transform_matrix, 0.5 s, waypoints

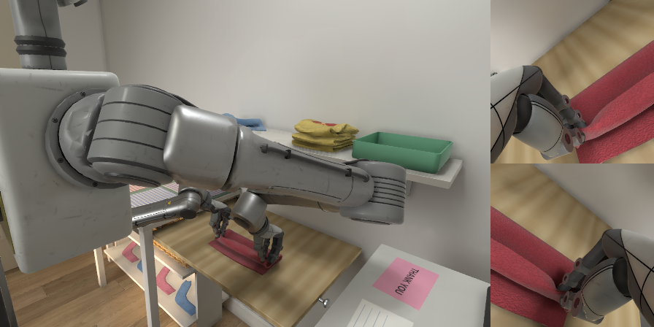R 538 -90 764, 1 0 -100, 100 3 1, 0, tips 17 39 133, 26 52 135, 5 50 134, -11 51 131. L 529 116 765, 1 0 -100, -100 -4 -1, 0, tips 17 -39 134, 26 -52 135, 8 -52 136, -12 -51 131. Base. Camera -69 -563 1299, 70 66 -29, 69 -72 2
right matrix: -0.031 0.999 0.014 0.538 1.000 0.031 0.005 -0.090 0.004 0.014 -1.000 0.764; gripper: 0.000; thumb: 0.017 0.039 0.133; index: 0.026 0.052 0.135; middle: 0.005 0.050 0.134; ring: -0.011 0.051 0.131
left matrix: 0.035 -0.999 0.009 0.529 -0.999 -0.035 0.000 0.116 0.001 -0.009 -1.000 0.765; gripper: 0.000; thumb: 0.017 -0.039 0.134; index: 0.026 -0.052 0.135; middle: 0.008 -0.052 0.136; ring: -0.012 -0.051 0.131
base: 0.000 0.000 0.000

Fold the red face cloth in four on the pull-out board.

right matrix: -0.030 0.994 0.105 0.600 1.000 0.030 0.004 -0.088 0.001 0.105 -0.994 0.829; thumb: 0.021 0.075 0.115; index: 0.018 0.030 0.123; middle: 0.006 0.039 0.128
left matrix: 0.034 -0.994 0.108 0.589 -0.999 -0.034 0.001 0.116 0.003 -0.108 -0.994 0.830; thumb: 0.022 -0.076 0.114; index: 0.018 -0.030 0.124; middle: 0.005 -0.039 0.128
base: 0.001 0.000 0.000
